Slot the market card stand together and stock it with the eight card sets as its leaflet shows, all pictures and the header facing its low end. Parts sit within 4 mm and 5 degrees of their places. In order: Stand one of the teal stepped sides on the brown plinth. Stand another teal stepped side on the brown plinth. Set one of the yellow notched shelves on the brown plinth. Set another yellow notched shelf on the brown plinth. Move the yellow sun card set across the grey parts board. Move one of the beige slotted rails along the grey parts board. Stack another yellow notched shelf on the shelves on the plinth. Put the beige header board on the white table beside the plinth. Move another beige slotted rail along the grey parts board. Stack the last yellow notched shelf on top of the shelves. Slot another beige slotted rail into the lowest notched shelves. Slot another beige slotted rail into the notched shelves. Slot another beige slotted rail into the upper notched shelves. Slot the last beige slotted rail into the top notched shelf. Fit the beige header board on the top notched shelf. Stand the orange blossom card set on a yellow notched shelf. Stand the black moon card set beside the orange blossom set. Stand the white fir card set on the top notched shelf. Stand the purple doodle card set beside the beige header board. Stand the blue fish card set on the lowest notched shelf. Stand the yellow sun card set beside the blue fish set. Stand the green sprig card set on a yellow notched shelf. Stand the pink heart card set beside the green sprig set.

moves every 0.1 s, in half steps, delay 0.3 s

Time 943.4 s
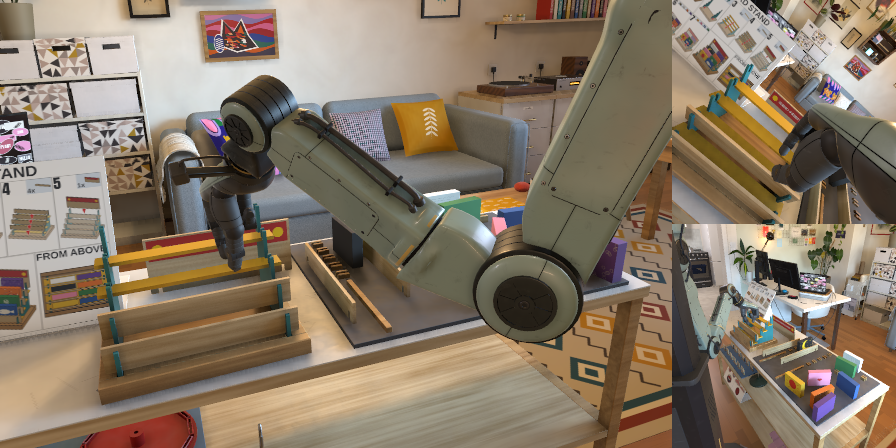C520 R458574428497600507449493586008t519537648i521576650m508553589r487548580e547560369

R557504541499452498500
R548504549498450499500
R541508560498448499500
R534512570498448499500
R525516578499450502500
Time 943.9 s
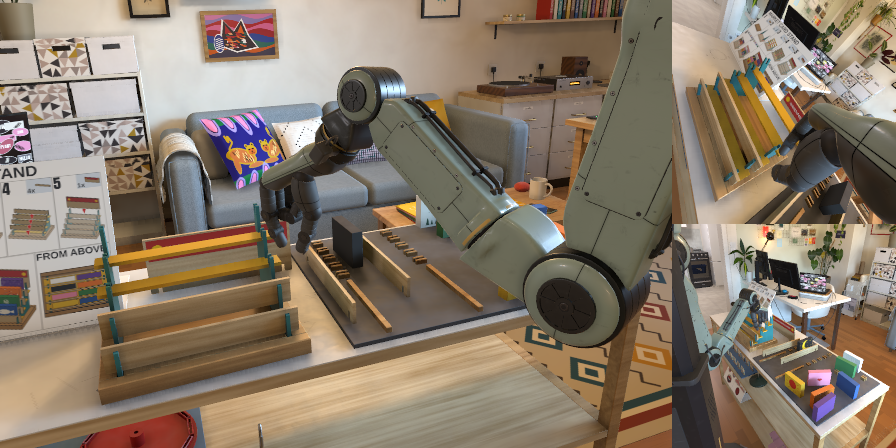C520 R480574439495600503412494548008t519537648i521576650m508552590r487548580e560562373

R520524581499450502500
R516532573500454500500
R512540566500460500500
R507546554501466502500
R504552537501472502500
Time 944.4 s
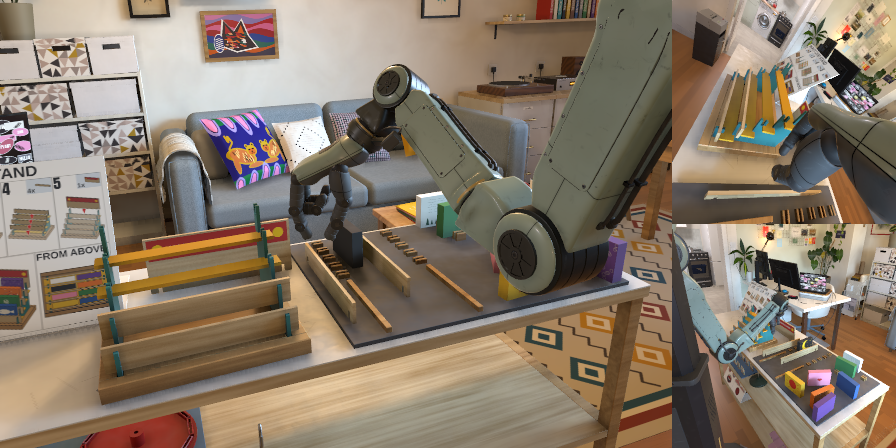C520 R488579459493600499400493500008t519537648i521576650m508552590r487548580e555555395

R503552520502482501500
R502544507502490499500
R502530501
hold
R499502498500500500500
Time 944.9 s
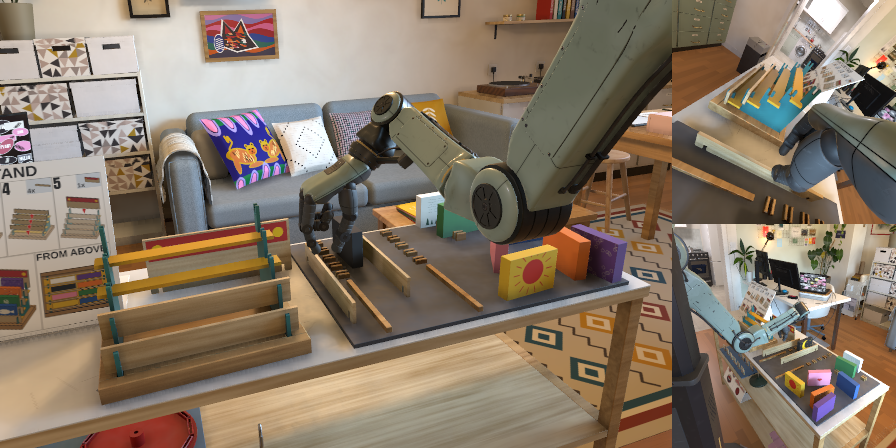C520 R489592470492600497404492473008t519537648i521576650m508552590r487548580e553550406

hold
R500500500
R500510500
R498530499
R498540499
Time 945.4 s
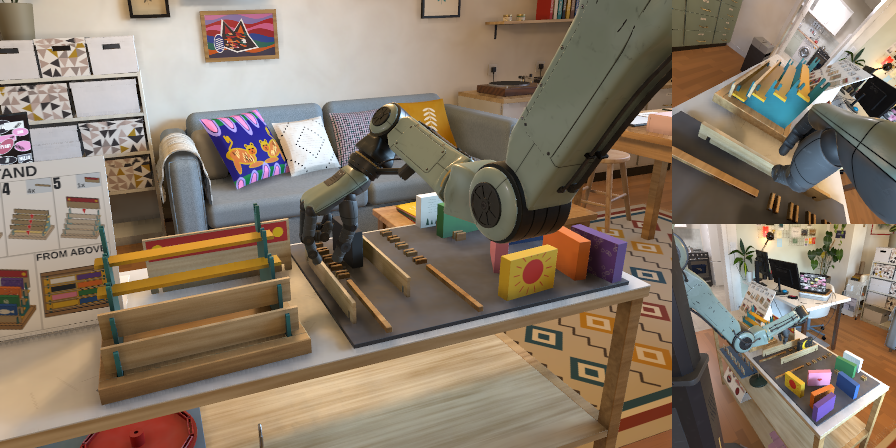C520 R489595470493600497404492472008t519537648i521576650m508552590r487548580e553550406

R500536500
R500522500
R501508498
hold
hold
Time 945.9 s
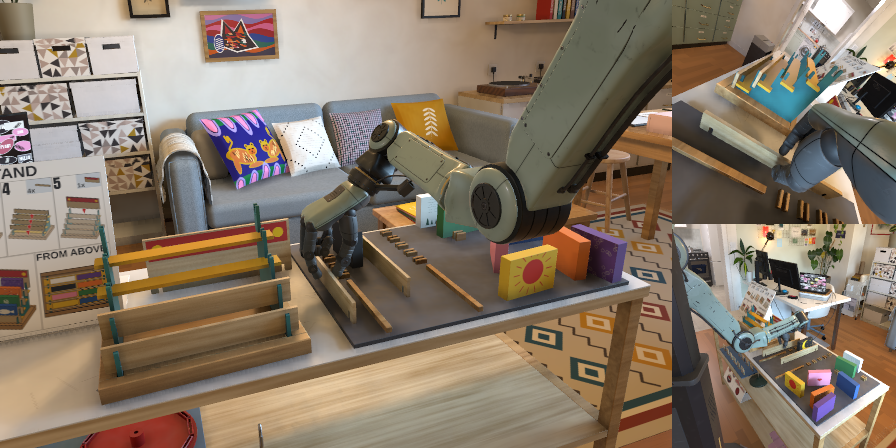C520 R489603470493600497404492472008t519537648i521576650m508552590r487548580e553550406

Rt500503500i500498500
Rt500504500i500496500
Rt500504500
R500500500t500504500i500496500
Rt500504500i500496500
Ri500496500
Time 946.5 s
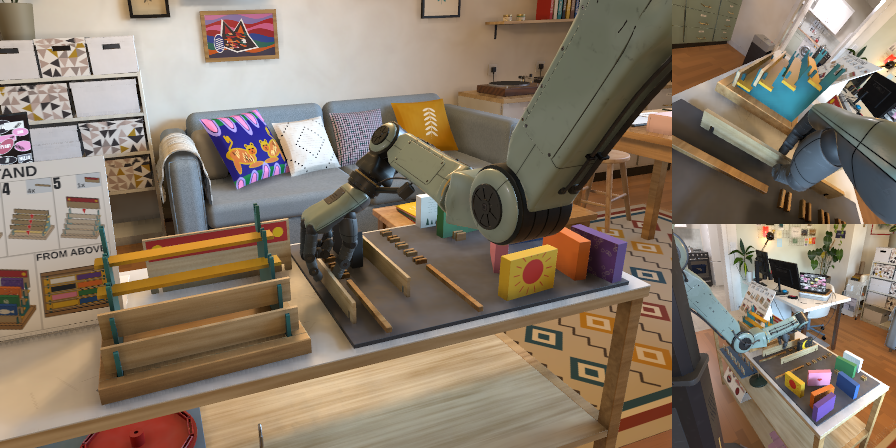C520 R489604470493600497404492472004t519540648i521573650m508552590r487548580e553550405

Rt500504500i500496500
Rt500504500i500496500
Rt500502500i500495500
Rt501503499i501496499m500500499r500500499
Rt501508497i501492496m500500496r500500497
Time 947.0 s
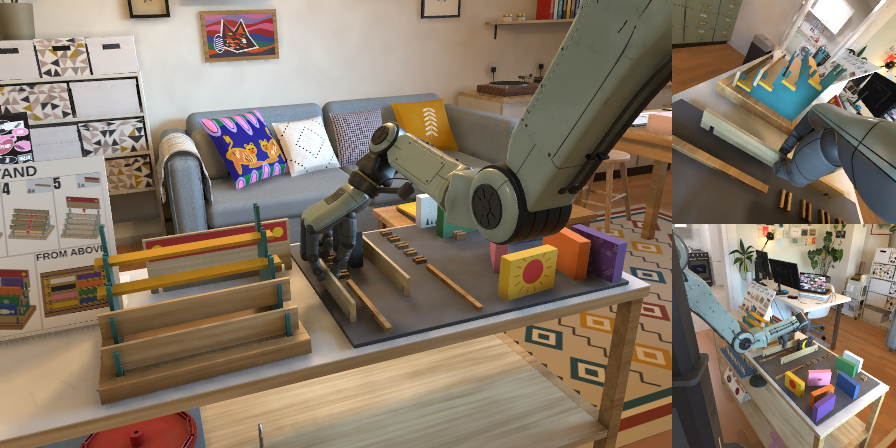C520 R489604470493600497404492472000t519545649i522568650m508552590r487548580e553550406

Rt501512496i502489495r500500496
Rt501512496m500500496
Ri502488496m500500496r500500497
Rm500500496r500500497
Rm500500496r500500497
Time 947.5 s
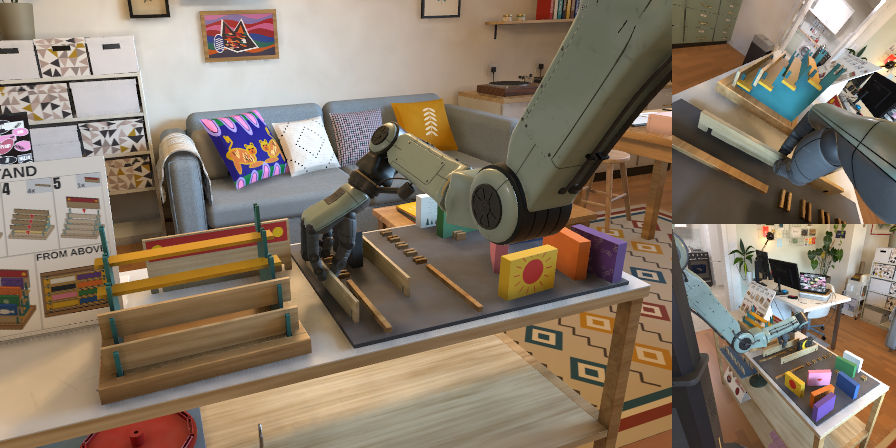C520 R489604470493600497404492472000t519546648i522566650m508552586r487548576e553550406

Rm500500496r500501497
R500494500m500500496r500501497
R500484500
R500472500i502489496m500501497r500501497
R500462500
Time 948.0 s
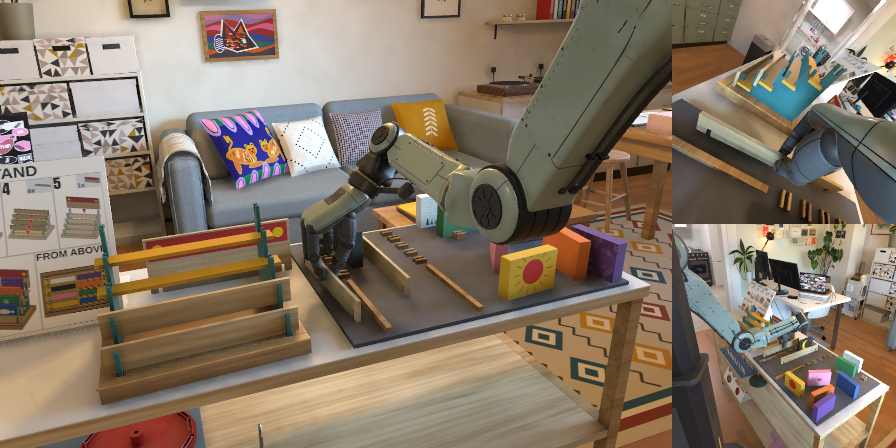C520 R489604470493600497404492472000t519546648i522566650m508553580r487549572e553550406

R500458500
R500464500r500502499
R500476500
hold
R500498500
